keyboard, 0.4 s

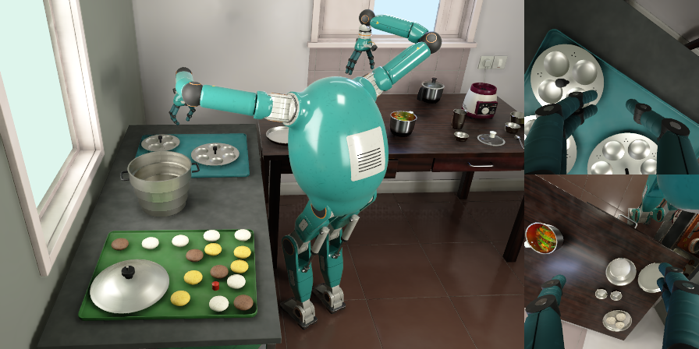R 477 715 2220, 0 100 0, -84 0 -54, 126, tips 0 -75 146, 12 74 147, -12 74 147. L -357 930 2082, -12 98 17, 83 0 56, 39, tips 0 29 145, 12 -28 146, -12 -28 146. Base. Camera 1046, 1 51 86, 100 -2 0

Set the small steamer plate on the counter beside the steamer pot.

L> a62 f29 s8 i1 j1
